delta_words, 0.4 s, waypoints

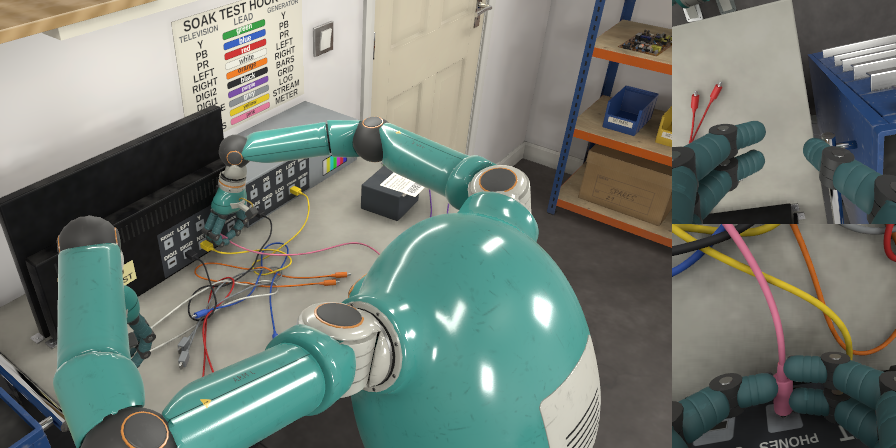R -254 904 1217, -18 98 -7, -60 -17 -78, 4, tips 0 -12 129, 12 8 130, -12 10 131. L -318 716 667, -7 99 10, -80 1 -60, 26, tips 0 22 146, 12 -21 147, -12 -21 147. Base. Camera 1785, 0 57 82, 100 -1 0

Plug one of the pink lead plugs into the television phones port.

R left 7 away 6 tipaway 0 close 4t500513492i500489494m500488493 L right 0 close 1t500500500i500500500m500500500 B500500500
